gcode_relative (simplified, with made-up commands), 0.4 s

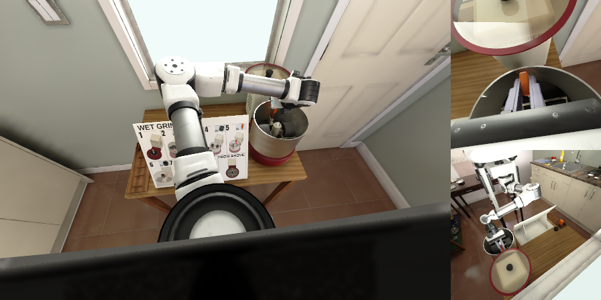R 726 -283 973, 64 0 -77, 0 -100 0, 13. Base. Head -6 58. Camera 238 -8 1432, 52 -6 -85, -11 -99 0

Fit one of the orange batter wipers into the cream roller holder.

G91 G1 X0.1 Y0.0 Z-3.3 A0.0 B0.0 C0.0 S0.0
